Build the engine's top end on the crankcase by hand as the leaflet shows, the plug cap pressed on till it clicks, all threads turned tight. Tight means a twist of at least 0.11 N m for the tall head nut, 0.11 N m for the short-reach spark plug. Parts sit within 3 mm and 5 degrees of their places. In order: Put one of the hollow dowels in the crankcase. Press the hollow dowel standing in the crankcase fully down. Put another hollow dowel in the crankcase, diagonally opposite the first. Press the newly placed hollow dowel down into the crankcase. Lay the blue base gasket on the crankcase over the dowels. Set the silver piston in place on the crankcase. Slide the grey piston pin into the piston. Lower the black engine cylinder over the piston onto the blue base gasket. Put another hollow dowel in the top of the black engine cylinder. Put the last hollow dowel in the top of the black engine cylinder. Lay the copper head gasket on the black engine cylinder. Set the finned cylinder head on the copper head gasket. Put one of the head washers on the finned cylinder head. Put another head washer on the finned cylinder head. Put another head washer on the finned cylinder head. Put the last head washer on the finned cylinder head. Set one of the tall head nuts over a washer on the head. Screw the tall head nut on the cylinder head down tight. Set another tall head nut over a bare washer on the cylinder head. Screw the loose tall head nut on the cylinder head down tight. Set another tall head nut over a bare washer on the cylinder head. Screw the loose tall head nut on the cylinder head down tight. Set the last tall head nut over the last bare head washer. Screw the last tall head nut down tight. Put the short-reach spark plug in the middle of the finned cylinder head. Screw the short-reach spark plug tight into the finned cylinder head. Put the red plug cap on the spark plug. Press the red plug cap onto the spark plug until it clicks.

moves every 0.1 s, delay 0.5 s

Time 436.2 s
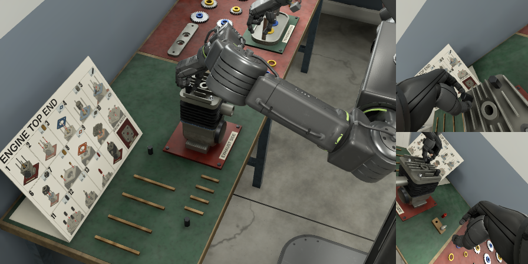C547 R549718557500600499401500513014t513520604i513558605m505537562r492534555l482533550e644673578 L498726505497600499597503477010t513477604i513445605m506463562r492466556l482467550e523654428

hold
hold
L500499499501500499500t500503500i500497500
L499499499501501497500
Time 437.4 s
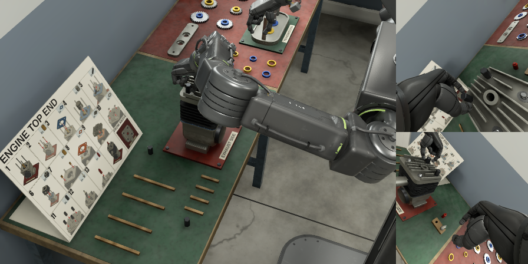C547 R549718557500600500401500513014t513520604i513558605m505537562r492534555l482533550e644674578 L497726505500600500581500442014t512479604i513442605m506463562r492466556l482467550e519657419

Lt500496500i500504500
Lt500496500i500504500
Lt500501500i500505500
Li500505500
Lt501491497i501508497r500500499
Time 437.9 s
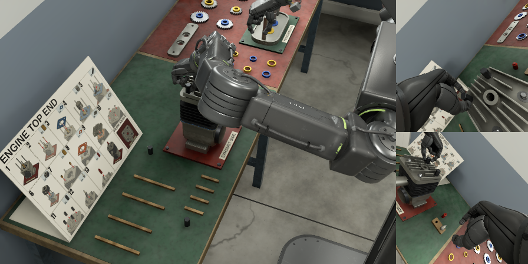C547 R549718557500600500401500513014t513520604i513558605m505537562r492534555l482533550e644674578 L497726505500600500581500442008t512475604i513445605m506463562r492466556l482467550e519657419

Lt502481494i503517493m500500497r500500497l500500498
Lt503474489i505523488l501500498
Lt503475490
Lm500500497r500500498l501499498
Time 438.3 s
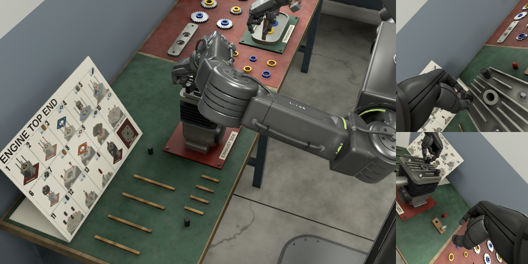C547 R549718557500600500401500513014t513520604i513558605m505537562r492534555l482533550e644674578 L497726505500600500581500442005t512474605i513449606m506463562r492466556l482467550e519657419

Lr500500498
Lm500500497r500500498l500500498
hold
Lm500500497r500500498l500500498
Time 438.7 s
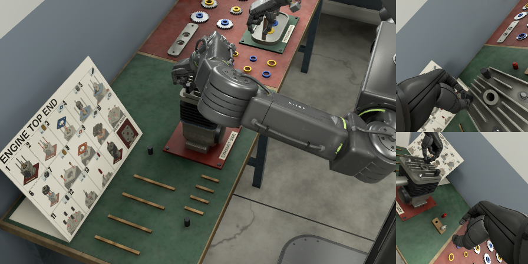C547 R549718557500600500401500513014t513520604i513558605m505537562r492534555l482533550e644674578 L497726505500600500581500442002t513472604i513451605m506463559r492466553l482467548e519657419

L501499499500504500500
L501499499500511500500
L501499499501518500500m500499498r500499498l500499499e497503490
L501499499501522500500
L501499499501524500500
L501499499500525500500
